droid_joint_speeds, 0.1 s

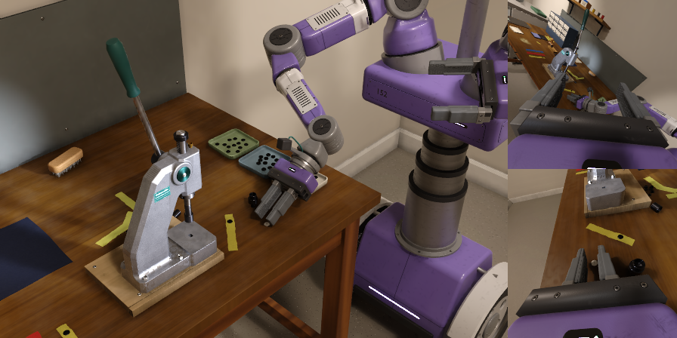R joints 38 95 56 99 7 -64 91, 626 -58 28, 86 3 -50, 4 -100 0, 23. L joints 22 14 -10 122 84 71 56, 461 199 362, 61 -79 -7, -72 -58 37, 94. Torso joints 198. Camera 1369 690 887, -56 -60 -57, -72 69 -2

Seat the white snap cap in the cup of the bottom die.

[0.01, 0.06, -0.04, -0.06, -0.07, 0.04, 0.03, 0.75, 0.00, 0.00, 0.00, 0.00, 0.00, 0.00, 0.00, 0.00, 0.000]
